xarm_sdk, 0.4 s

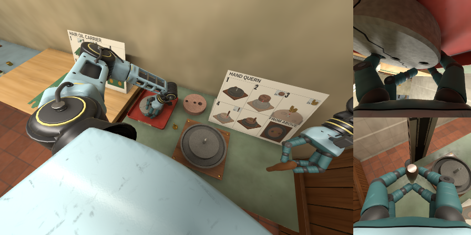R 374 -203 251, -73 19 -66, 25 97 -1, 20, tips 19 -18 130, 19 18 131, -19 6 127, -19 -6 127. L 336 427 41, -34 55 -77, -71 -68 -17, 102, tips 18 54 133, 19 -65 129, -19 4 119, -19 43 132. Base. Head 37 60. Camera 106 40 646, 40 30 -86, 60 -80 0
right.set_servo_cartesian([373.8, -202.6, 251.4, -179.5, -48.7, 165.0])
right.set_gripper_position(150)
right.move_thumb(18.6, -18.1, 130.2)
right.move_index(18.6, 17.8, 130.6)
right.move_middle(-18.6, 6.3, 126.5)
right.move_ring(-18.6, -5.9, 126.5)
left.set_servo_cartesian([335.6, 427.0, 41.3, -167.4, 38.3, -38.3])
left.set_gripper_position(779)
left.move_thumb(18.2, 53.7, 132.9)
left.move_index(18.6, -64.9, 129.1)
left.move_middle(-18.6, 4.4, 118.9)
left.move_ring(-18.6, 42.9, 131.7)
base.move(0.0, 0.0, 0.0)
head.move(37.1, 59.6)

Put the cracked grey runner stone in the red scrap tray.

right.set_servo_cartesian([374.3, -202.4, 251.7, -179.6, -48.7, 165.0])
right.set_gripper_position(36)
right.move_thumb(18.6, -6.1, 125.8)
right.move_index(19.6, -1.0, 123.5)
right.move_middle(-18.6, 0.3, 123.6)
right.move_ring(-18.6, -0.2, 123.9)
left.set_servo_cartesian([336.1, 428.0, 78.2, -167.1, 39.1, -38.7])
left.set_gripper_position(850)
left.move_thumb(18.7, 66.8, 130.9)
left.move_index(18.6, -68.2, 130.6)
left.move_middle(-18.6, -59.5, 131.7)
left.move_ring(-18.6, 62.7, 130.9)
base.move(0.1, 0.0, 0.0)
head.move(36.9, 59.6)
